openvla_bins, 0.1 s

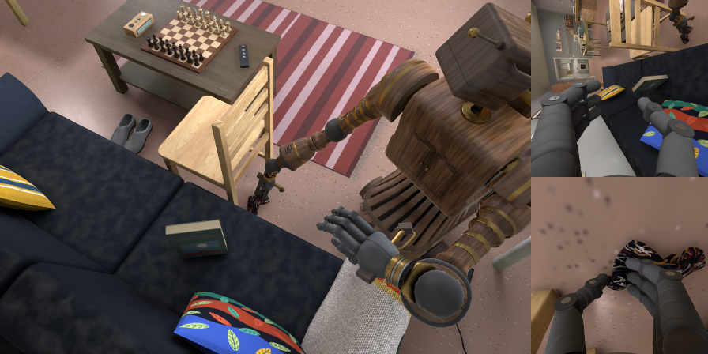R -12 77 1892, -20 53 83, -47 69 -55, 26, tips 0 -25 145, 23 18 147, 0 19 147, -23 19 147. L 147 117 791, -62 -34 71, 31 72 62, 55, tips 0 37 145, 23 -35 147, 0 -36 147, -23 -35 147. Camera 1688, -2 -51 -86

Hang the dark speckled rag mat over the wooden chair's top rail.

128 127 129 128 128 128 30 128 129 128 128 127 128 128 127 128 128 127 128 127 128 128 128 128 128 113 128 128 128 128 128 128 128 128 128 128 128 128
